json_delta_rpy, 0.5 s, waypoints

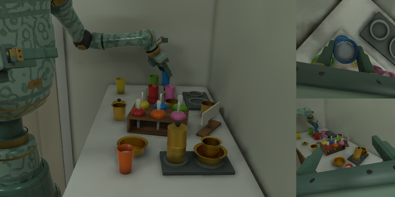R 352 -190 1169, 43 90 -7, 86 -38 35, 110. L 360 636 927, 35 43 -83, 78 -63 -1, 47. Base. Camera 825 -706 1326, -36 86 -35, 92 39 2

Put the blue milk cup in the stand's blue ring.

{"left": {"position": {"x": 11.0, "y": 20.9, "z": -19.5}, "grip": 0.40}, "base": {"forward": -0.1, "left": 0.0, "turn_left": 0.0}}
